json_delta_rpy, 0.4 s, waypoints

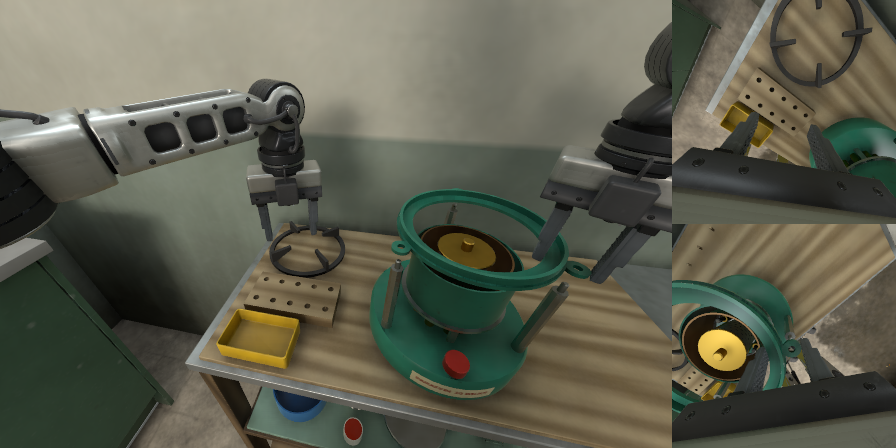R 301 -326 250, 0 -1 -100, -78 -63 1, 46. L 508 4 183, 0 0 -100, 7 -100 0, 68. Base. Camera 127 -15 458, 81 -14 -58, -17 -99 0

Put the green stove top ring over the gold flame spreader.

{"right": {"position": {"x": 0.6, "y": -0.3, "z": -7.6}, "rotation": {"roll": 0.4, "pitch": -0.5, "yaw": 0.0}, "grip": 0.32}, "left": {"position": {"x": -0.2, "y": 0.1, "z": 0.1}, "grip": 0.63}}
